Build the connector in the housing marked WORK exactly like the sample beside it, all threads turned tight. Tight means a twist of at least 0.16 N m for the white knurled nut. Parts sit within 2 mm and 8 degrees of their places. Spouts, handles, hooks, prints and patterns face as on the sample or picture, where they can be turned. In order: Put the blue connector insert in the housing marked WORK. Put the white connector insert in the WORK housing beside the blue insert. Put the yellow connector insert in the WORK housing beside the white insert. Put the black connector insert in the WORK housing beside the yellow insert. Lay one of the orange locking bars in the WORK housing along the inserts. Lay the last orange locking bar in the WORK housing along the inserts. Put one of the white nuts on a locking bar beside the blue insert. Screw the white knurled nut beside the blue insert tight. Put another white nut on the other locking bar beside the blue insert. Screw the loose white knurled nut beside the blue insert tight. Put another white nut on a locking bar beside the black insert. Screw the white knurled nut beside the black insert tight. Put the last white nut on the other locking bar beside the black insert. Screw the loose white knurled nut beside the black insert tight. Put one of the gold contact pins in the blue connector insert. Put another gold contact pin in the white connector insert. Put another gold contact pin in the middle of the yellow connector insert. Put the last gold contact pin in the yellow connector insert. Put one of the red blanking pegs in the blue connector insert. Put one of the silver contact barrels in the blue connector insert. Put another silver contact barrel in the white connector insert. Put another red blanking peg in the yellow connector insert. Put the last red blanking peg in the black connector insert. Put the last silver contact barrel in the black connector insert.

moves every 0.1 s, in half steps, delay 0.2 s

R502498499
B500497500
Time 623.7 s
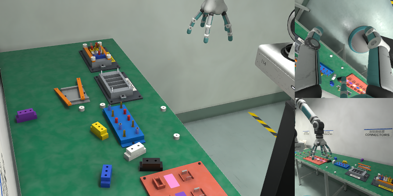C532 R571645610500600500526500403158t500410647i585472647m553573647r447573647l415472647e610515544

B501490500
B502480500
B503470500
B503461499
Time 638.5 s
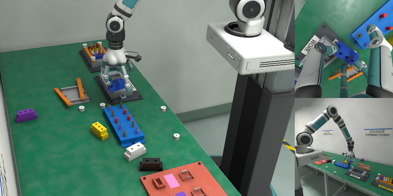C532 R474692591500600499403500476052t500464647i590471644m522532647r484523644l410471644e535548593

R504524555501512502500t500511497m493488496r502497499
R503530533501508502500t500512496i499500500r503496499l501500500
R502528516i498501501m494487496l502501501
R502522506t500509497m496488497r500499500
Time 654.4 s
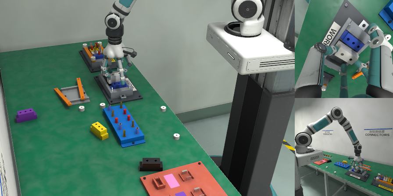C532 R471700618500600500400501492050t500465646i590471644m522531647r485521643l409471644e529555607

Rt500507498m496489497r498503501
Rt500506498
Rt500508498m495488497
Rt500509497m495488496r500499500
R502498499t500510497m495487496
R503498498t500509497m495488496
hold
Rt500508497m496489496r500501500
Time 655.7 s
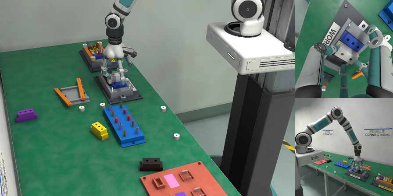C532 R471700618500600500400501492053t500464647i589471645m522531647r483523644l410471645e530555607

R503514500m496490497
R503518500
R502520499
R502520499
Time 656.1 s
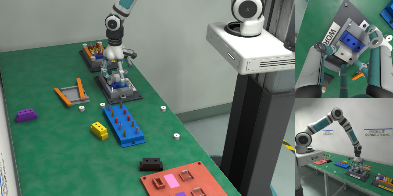C532 R471702618501600500400501492053t500463647i589471645m522531647r482523644l410471645e528556607

R501514502
R501508502
hold
R502500499
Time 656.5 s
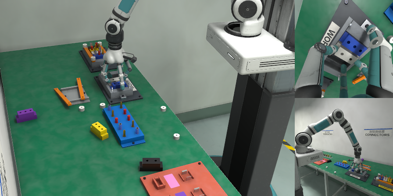C532 R471707618501600500400501492053t500463647i589471645m522531647r482523644l410471645e526559607

hold
hold
hold
hold
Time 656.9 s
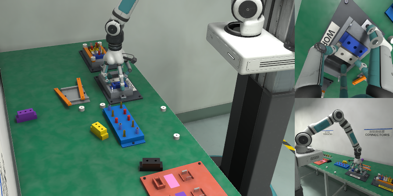C532 R471707618501600500400501492053t500463647i589471645m522531647r482523644l410471645e526560607

Rt500504499m498495499
Rt500501500m500499500
Rt500499500m500501500
Rm500501500r499501500
Rt500499500m501501500r499502500
Rt500499500
Rt500495500i502499499m503504500r497505501l499499499
Rt500493499i511496494m503504499r494509501l489496494
Rt500496499i516495491r494509501l487496492
Rm501501499r495507501l483495489
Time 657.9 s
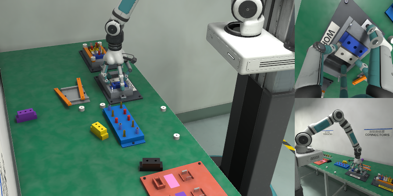C532 R471707618501600500400501492061t500459647i590471644m524534647r480527645l410471644e526560607

Ri512496491l487496490
Ri509497492m500499500r499502501l490497492
R503494500l494498495
R503488500
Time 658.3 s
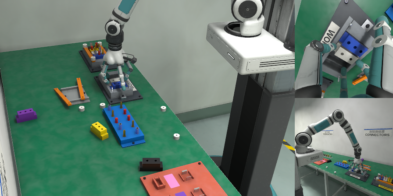C532 R471707618500600500400501492071t500456646i607465634m526536646r475534646l392465633e526560607

R502478499i502499498
R501464494498498501500
R499464478498488501500
R496476458500474500500
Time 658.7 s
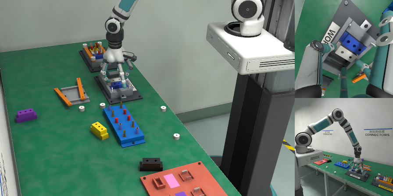C532 R471704618500600500400500492071t500456646i612464630m526535646r475535646l387464629e527558607

R492486433500458500500
R487494407500442500500i501500500
R485498388500432500500
R484500381500426500500
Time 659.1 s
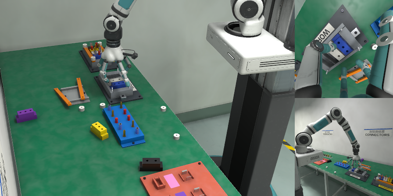C532 R469699606500600500405500468071t500456646i612463629m526535646r475535646l387464629e529554602

R485498378500424500500
R483498377500424500500
R483498377497424500500
R485498378497424500500
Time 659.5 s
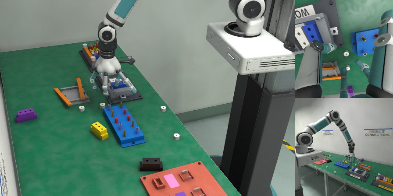C532 R465699580500600501438501422071t500456646i613463629m526535646r475535646l387464629e528556588

R484498381498424501500
R483498382498426501500
R486498393498432501500
R488498409498442501500
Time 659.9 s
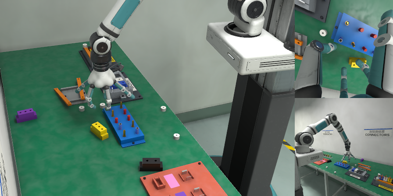C532 R462699552500600501492501400071t500456646i613463629m526535646r475535646l387464629e527560574

R491504429498454501500
R494514449499468498500
R495520471499480498500
R499524486498490501500
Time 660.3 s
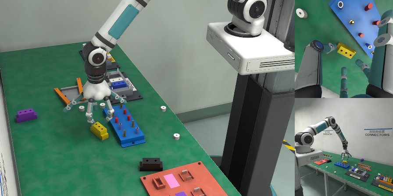C532 R459700533500600500532500405071t500456646i613463629m526535646r475535646l387464629e527566563

R500520497
R501510502
hold
R502500503500500500500
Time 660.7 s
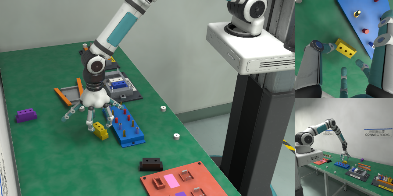C532 R459705530500600500539500408071t500456646i613463629m526535646r475535646l387464629e526571560

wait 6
R500498503
hold
hold
hold
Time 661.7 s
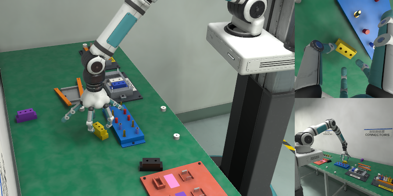C532 R459706530500600500539500408071t500456646i613463629m526535646r475535646l387464629e525572560

R501500504t500498500m501502500r499502500
R501504504
R500512503
R501518502
R501520502
R502518503
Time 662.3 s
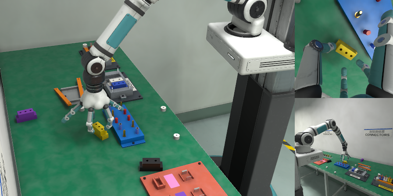C532 R458707530500600500539500408075t500454646i613463629m527537646r474537646l387464629e525573560

R502512503
hold
hold
R501498502
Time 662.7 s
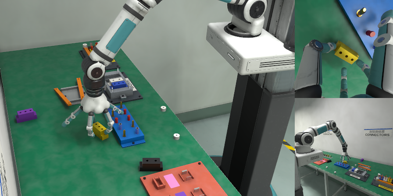C532 R458712530500600500539500408075t500454646i613463629m527537646r474537646l387464629e524576560

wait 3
Rt500515500i502499497m494492501r504494500l500500499
hold
Ri501500498m494491500r503495500l501500500
Rt500509500i498501501m493490499
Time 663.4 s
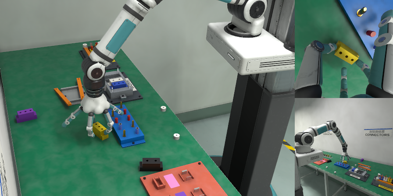C532 R458712530500600500539500408066t500461647i613463629m525534647r475535646l388464629e524576560

Rt500512498m493489498
Rt500516497
Rt500518494
Rt500520492
Rt500520490
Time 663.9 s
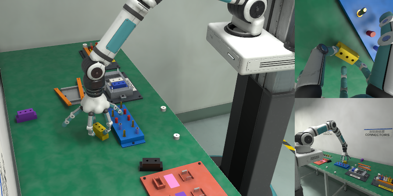C532 R458711530500600500539500408059t500467648i610464630m523533649r477531646l389464629e524576560

hold
hold
hold
R504498499
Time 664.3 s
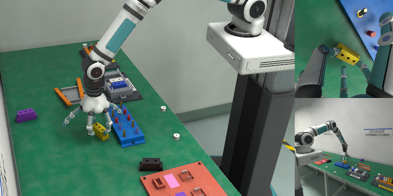C532 R458711531500600500539500408058t500472646i610464630m524538650r477531646l389464629e524576560

R504492502
R504474512500506500500
R505452526500514500500
R506434551498526501500
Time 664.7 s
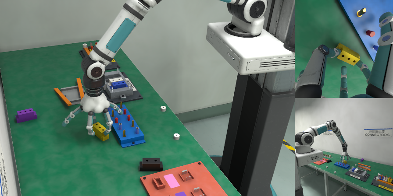C532 R458711530500600500539500408058t500475645i610464630m525540650r477531646l389464629e524575560

R509430574498540501500
R510440595500554500500
R512454611502562499500
R513472619500566497500
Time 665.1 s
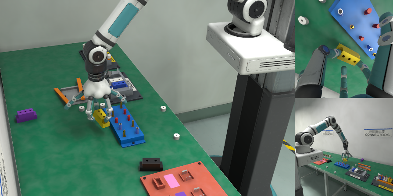C532 R459698541499600500520500402058t500476645i610464630m525541650r477531646l389464629e527563567

R512488621499568498500
R514496623500568500500
R514498623502568499500
R514498620502568499500
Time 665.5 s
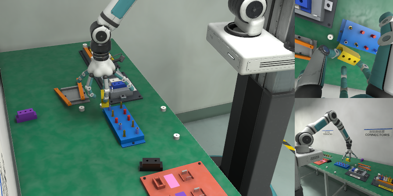C532 R462692566500600499470499405058t500476645i610464630m525541650r477531646l389464629e530554580

R514498620502568499500
R514498620503568500500
R514500617501566502500
R513498609500560500500
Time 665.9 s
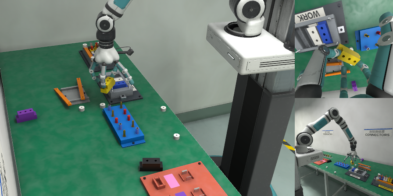C532 R464692592500600499426500433058t500476645i610464630m525541650r477531646l389464629e531552593

R511498597500554500500
R508502577502544499500
R507508558502534499500
R506520538501522502500
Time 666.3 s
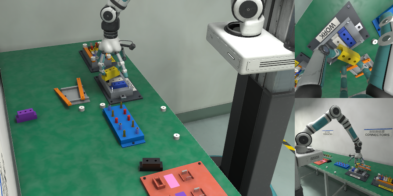C532 R467692617500600499404500474058t500476645i610464630m525541650r477531646l389464629e532552606

R504528522501512502500
R502528509
R501524502
R502514499
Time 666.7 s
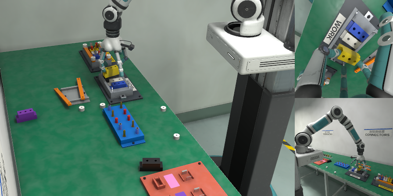C532 R467696626500600500400500492058t500476645i610464630m525541650r477531646l389464629e530555611

R502506499
hold
hold
R503498500
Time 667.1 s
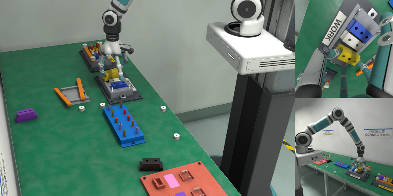C532 R467700626500600500400500492058t500476645i610464630m525541650r477531646l389464629e529557611

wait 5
R503498498
hold
hold
hold
R507498500498504501500
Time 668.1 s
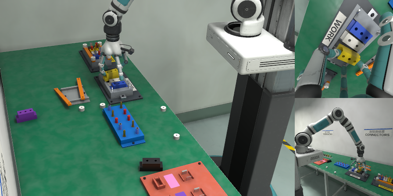C532 R467700626500600500400500492058t500476645i610464630m525541650r477531646l389464629e529557611

R513498500496508505500
R516498501495508506500
R516498501495508506500
R510500500496506505500
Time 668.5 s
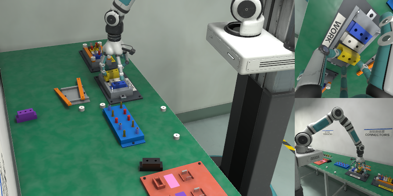C532 R469700626497600498400497496058t500476645i610464630m525541650r477531646l389464629e529556612

hold
hold
hold
hold
hold
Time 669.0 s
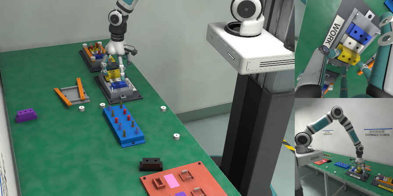C532 R470701626495600496400495500058t500476645i610464630m525541650r477531646l389464629e531555613

hold
R501500502
R501500502500498500500
R501504502
R501510502
R503516500
R503520500
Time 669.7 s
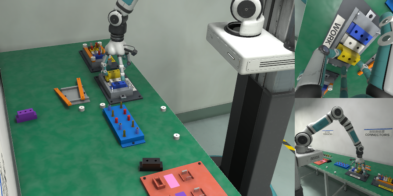C532 R470701626495600496400495499058t500476645i610464630m525541650r477531646l389464629e530556613

R503520500
R502516499
R502510499
hold
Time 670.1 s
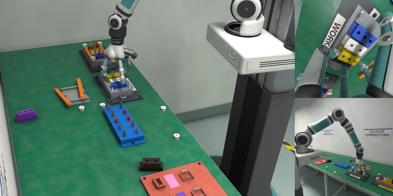C532 R470706626495600496400495499058t500476645i610464630m525541650r477531646l389464629e528558613

hold
R500502500
hold
hold
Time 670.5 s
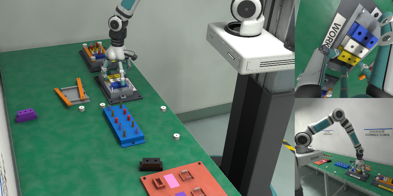C532 R470707626495600496400495499058t500476645i610464630m525541650r477531646l389464629e528559614

hold
Rt500483500m508511500r498503500
Rt500486498m510514500
R503500500t500488497m511515500
Rt500487500m506506498
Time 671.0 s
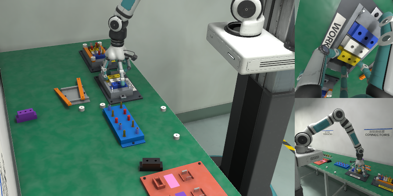C532 R470707626495600496400495499060t500474645i610464630m526541650r477532646l389464629e528560614

Rt500492503m502498498
hold
Rt500500502m499496498
Rt500501501m498496498
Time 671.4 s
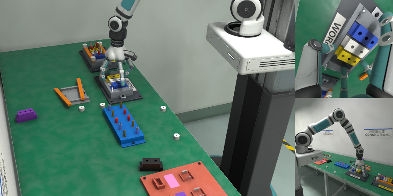C532 R470707626495600496400495499084t500455644i610464630m535552649r475534646l389464629e528560614

hold
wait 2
R502492499
R502484499
R504470495
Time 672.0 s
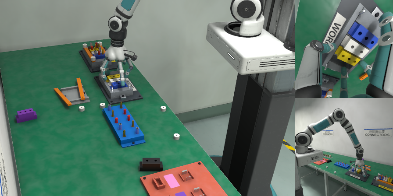C532 R470707626495600496400495499080t500455646i610464630m533546647r475534646l389464629e528560614

R506460485
R513462465500502500500
R519474443502504499500
R524486416502506499500
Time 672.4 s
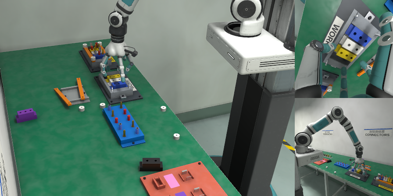C532 R471701624495600496400495499080t500455646i610464630m533546647r475534646l389464629e530555612

R529496397500506500500
R534498386500506500500
R536498382500508497500
R534498380500508497500
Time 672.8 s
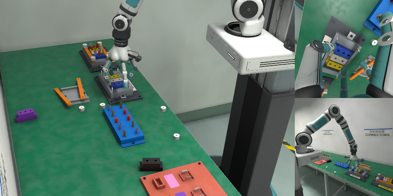C532 R477698604495600497400495503080t500455646i610464630m533546647r475534646l389464629e533550602

R536500382499506498500
R534498383499506498500
R534496383499508498500
R534498383499508498500
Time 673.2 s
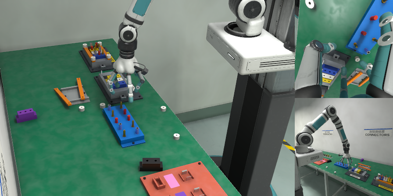C532 R484698578496600499400496509080t500455646i610464630m533546647r475534646l389464629e535547587

R534500383499506498500
R534500383499506498500
R535498385499508498500
R534498383499508498500
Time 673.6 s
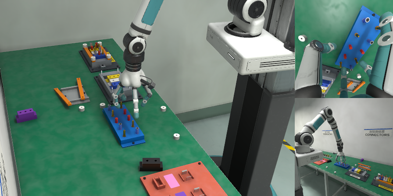C532 R492698552497600499401497514080t500455646i610464630m533546647r475534646l389464629e539547572

R532498384499506498500
R534498386499506498500
R535498385499508498500
R532498387499508498500
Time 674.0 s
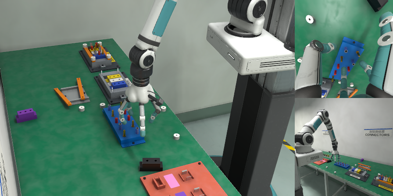C532 R499698526498600500402498520080t500455646i610464630m533546647r475534646l389464629e544549558

R531498393499506498500
R527498407499506498500
R523502425
R517512447499502498500
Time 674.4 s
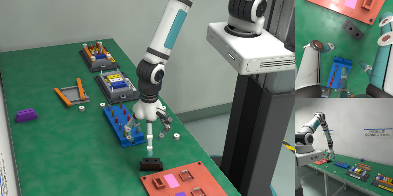C532 R507698501499600501403499525080t500455646i610464630m533546647r475534646l389464629e549553545

R513522465499502498500
R505526481497502500500
R502524493
R503514500
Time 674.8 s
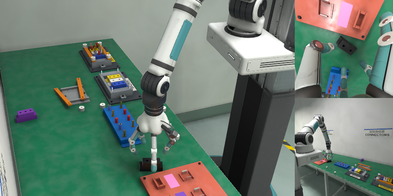C532 R510702489500600501404500527080t500455646i610464630m533546647r475534646l389464629e551559538

R501504502
hold
R500500503
hold
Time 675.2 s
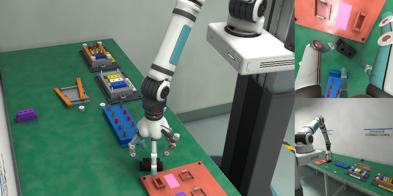C532 R510705489500600500404500528080t500455646i610464630m533546647r475534646l389464629e550561537

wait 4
R501496504
hold
hold
hold
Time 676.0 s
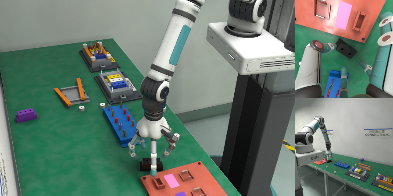C532 R510705489500600500404500528080t500455646i610464630m533546647r475534646l389464629e550561537

R502502503t500499500i503499499m498497500r498503500l499500500
R502506503m496494500
R502514503m494492500
R501520502t500502500m500499500r501499500
R501522502t500507499i497501502m499498499r504495499l503501503
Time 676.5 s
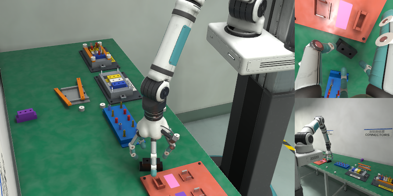C532 R510706489500600500404500528080t500455646i614463628m532544647r474536646l387464629e550562536

R501518502t500499500i500500499m499498499r499500500l500499500
R501510502i502499498m497496500r499502500l499500499
R501504502
Ri504499496
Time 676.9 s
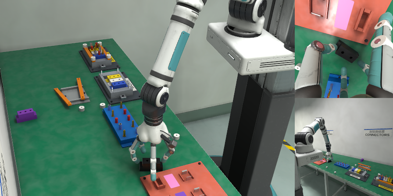C532 R510711489500600500404500528073t500458646i609465633m529540646r475534646l389464630e548565535

hold
hold
hold
Ri502499498
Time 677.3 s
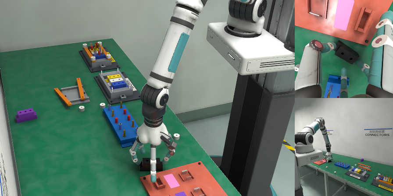C532 R510712489500600500404500528075t500454646i611464631m527537647r474537646l387464629e548566535

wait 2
Rt500503500i503499497m498497500r501497500
Rt500507500m496494500r503495500
Rt500510500m494492500r505492500
Rt500504500m497496500r503497500
Rt500504500m497496500r503497500
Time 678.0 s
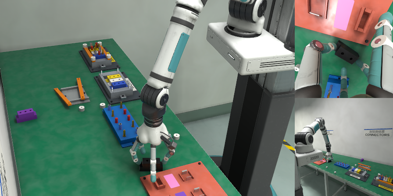C532 R510712489500600500404500528070t500457646i610464632m525535647r474535646l387464629e548566535

Rt500505498i502499498m497495498r502497499l501500501
Rt500518493i499500500m490486494r509488495l504501503
Rt500528486i497501503m485478488r514481490l506501505
R501496504t500527487i494502505m485477488r512483491l506502505
